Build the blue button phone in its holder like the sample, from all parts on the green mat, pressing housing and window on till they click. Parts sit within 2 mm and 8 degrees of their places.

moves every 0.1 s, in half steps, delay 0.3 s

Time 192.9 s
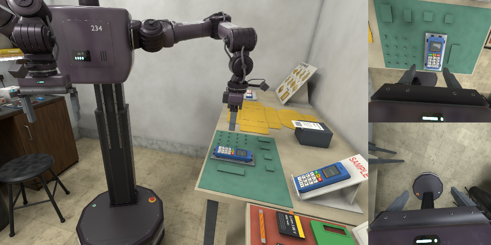C524 R407557383500600501401500485110e340455392 L546574417500600500472500404070e538487488

hold
hold
hold
hold
hold
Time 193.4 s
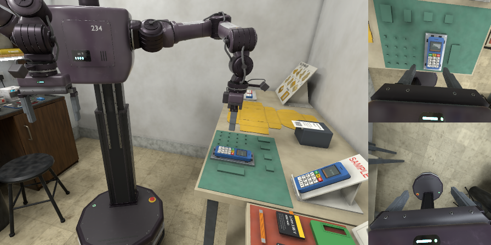C524 R407557383500600501401500485110e340455392 L546574417500600500472500404070e538487488

hold
hold
hold
hold
hold
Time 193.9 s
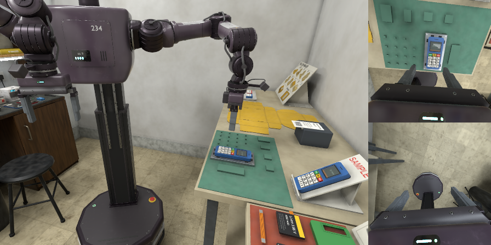C524 R407557383500600501401500485110e340455392 L546574417500600500472500404070e538487488

done
